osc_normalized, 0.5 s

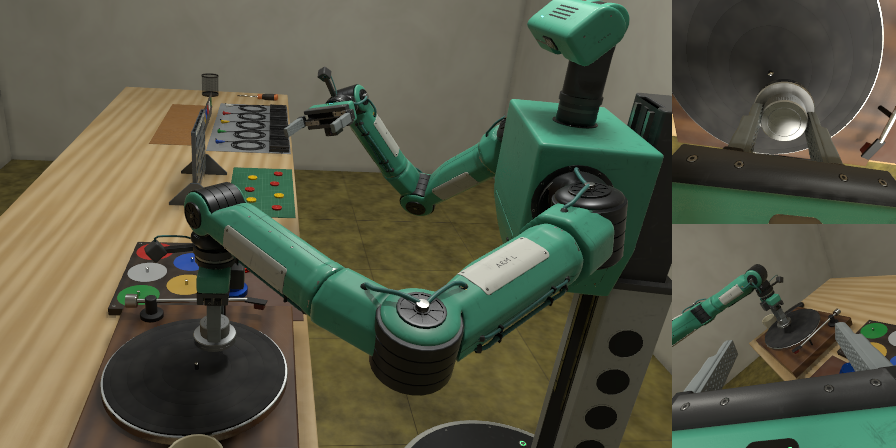R 564 -149 347, 33 94 -11, 89 -35 -28, 110. L 643 334 145, 1 0 -100, 19 -98 0, 47. Camera 402 1139 729, 6 -90 -43, -99 -10 7

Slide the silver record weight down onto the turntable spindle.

[0.000, 0.000, 0.000, 0.000, 0.000, 0.000, -1.00, 0.125, 0.151, -0.130, 0.000, 0.000, 0.000, 0.32]
